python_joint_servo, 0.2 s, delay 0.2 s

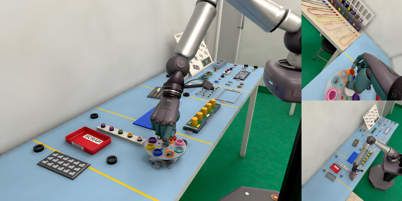R joints 2 61 41 95 -2 13 -63, 485 337 100, 0 3 -100, 17 98 3, 12, tips 18 28 107, 18 64 108, 7 45 63, -10 43 56, -22 42 51. Torso joints 759. Base. Camera 420 962 517, 18 -90 -41, -98 -19 0
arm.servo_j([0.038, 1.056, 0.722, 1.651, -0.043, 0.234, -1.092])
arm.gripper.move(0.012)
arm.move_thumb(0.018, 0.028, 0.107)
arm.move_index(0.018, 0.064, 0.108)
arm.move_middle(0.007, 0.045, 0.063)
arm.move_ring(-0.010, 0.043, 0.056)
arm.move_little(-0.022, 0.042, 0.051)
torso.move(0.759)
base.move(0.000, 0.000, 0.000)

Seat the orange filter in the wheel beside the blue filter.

arm.servo_j([0.020, 1.143, 0.705, 1.620, -0.068, 0.182, -1.116])
arm.gripper.move(0.000)
arm.move_thumb(0.017, 0.032, 0.105)
arm.move_index(0.019, 0.058, 0.106)
arm.move_middle(0.007, 0.044, 0.063)
arm.move_ring(-0.011, 0.043, 0.055)
